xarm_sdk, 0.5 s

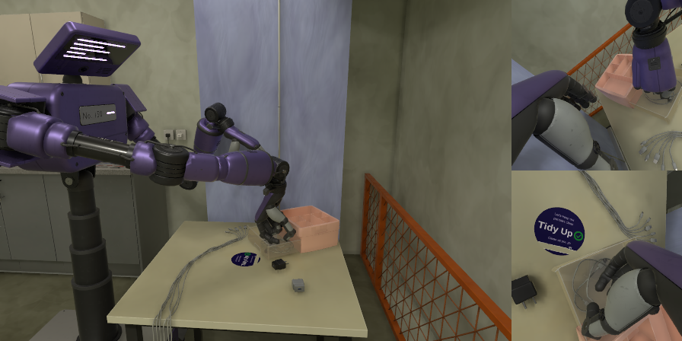R 895 39 792, 51 -13 -85, -72 48 -50, 15, tips 29 53 196, 30 112 198, 11 76 129, -18 71 116, -37 68 104. L 705 294 1036, 0 0 -100, -100 0 0, 168, tips 26 18 216, 37 -182 218, 7 -183 219, -22 -184 213, -49 -181 180. Camera 920 -1317 1430, -10 97 -23, 99 10 -2
right.set_servo_cartesian([894.8, 39.0, 791.5, -149.7, 8.8, -118.8])
right.set_gripper_position(76)
right.move_thumb(29.2, 52.9, 196.0)
right.move_index(29.6, 112.2, 198.0)
right.move_middle(10.7, 76.1, 129.4)
right.move_ring(-17.7, 70.6, 115.9)
right.move_little(-37.2, 68.1, 104.2)
left.set_servo_cartesian([705.3, 293.9, 1035.5, 179.9, 0.0, -90.0])
left.set_gripper_position(850)
left.move_thumb(26.2, 18.5, 216.2)
left.move_index(36.8, -182.4, 218.3)
left.move_middle(7.0, -183.0, 219.2)
left.move_ring(-21.9, -184.0, 212.7)
left.move_little(-49.1, -180.8, 180.0)

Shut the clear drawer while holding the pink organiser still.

right.set_servo_cartesian([884.7, 40.4, 840.8, -152.0, 8.9, -122.4])
right.set_gripper_position(77)
right.move_thumb(29.0, 52.5, 196.2)
right.move_index(29.4, 111.5, 198.0)
right.move_middle(10.5, 76.4, 129.8)
right.move_ring(-17.8, 70.9, 115.4)
right.move_little(-36.7, 68.6, 103.9)
left.set_servo_cartesian([705.2, 293.7, 1035.7, 179.9, 0.0, -90.0])
